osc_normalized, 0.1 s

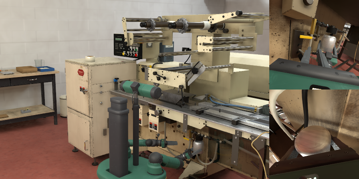R 705 -138 500, 58 -61 54, 72 69 0, 96. L 617 74 507, 74 -67 0, -67 -74 0, 24. Base. Camera -1600 -1816 1622, 65 73 -20, 75 -66 0

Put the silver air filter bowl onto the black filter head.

[0.001, -0.009, 0.019, 0.000, 0.000, 0.000, -0.57, 0.000, 0.000, 0.000, 0.000, 0.000, 0.000, 0.57, 0.000, 0.000, 0.000]
